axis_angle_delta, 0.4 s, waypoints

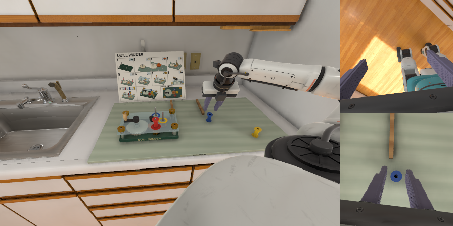R 321 -627 87, 26 -35 -90, -79 -61 0, 40. L 319 192 244, 0 0 -100, 0 -100 0, 128. Base. Head -51 35. Camera 125 -69 448, 51 -64 -57, -78 -62 0

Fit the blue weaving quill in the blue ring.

right position: -0.2 -0.1 -3.1; rotation: 0.28 -0.07 -0.96 0.5
left position: 0.0 0.0 0.0
